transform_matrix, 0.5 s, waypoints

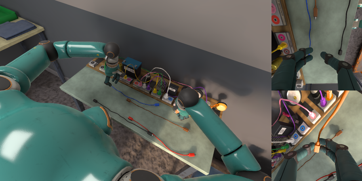R 474 -247 105, 38 0 -92, -64 -72 -27, 7, tips 0 -12 144, 12 12 146, -12 13 146. L 454 160 102, 1 9 -100, -99 11 0, 19, tips 0 19 146, 12 -18 147, -12 -18 147. Base. Camera 12 -221 729, 57 29 -77, 50 -86 5
right matrix: 0.664 -0.641 0.385 0.474 -0.694 -0.720 -0.002 -0.247 0.278 -0.266 -0.923 0.105; gripper: 0.007; thumb: 0.000 -0.012 0.144; index: 0.012 0.012 0.146; middle: -0.012 0.013 0.146
left matrix: -0.105 -0.994 0.011 0.454 -0.990 0.106 0.094 0.160 -0.095 -0.001 -0.995 0.102; gripper: 0.019; thumb: 0.000 0.019 0.146; index: 0.012 -0.018 0.147; middle: -0.012 -0.018 0.147
base: 0.000 0.000 0.000

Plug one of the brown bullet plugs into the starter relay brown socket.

right matrix: 0.686 -0.376 0.624 0.470 -0.479 -0.878 -0.002 -0.365 0.548 -0.297 -0.782 0.110; gripper: 0.000; thumb: 0.000 -0.004 0.141; index: 0.012 0.005 0.144; middle: -0.012 0.005 0.143
left matrix: -0.106 -0.994 0.012 0.454 -0.990 0.107 0.094 0.127 -0.095 -0.002 -0.995 0.102; gripper: 0.020; middle: -0.012 -0.018 0.146
